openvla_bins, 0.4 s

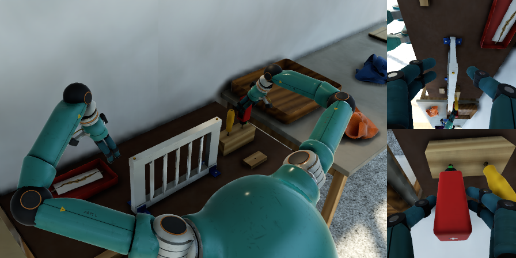R 222 -88 1811, -34 52 78, -76 34 -56, 44, tips 0 -31 145, 12 31 147, -12 31 147. L -261 67 1291, 17 65 74, -65 -49 58, 48, tips 0 33 145, 12 -32 146, -12 -32 146. Base. Camera 1935, 6 -80 -60

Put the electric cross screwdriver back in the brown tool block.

128 128 128 128 128 128 102 128 128 129 128 128 128 128 128 128 128 128 128 128 128 128 98 128 128 128 128 128 128 128 128 128 128 128 128
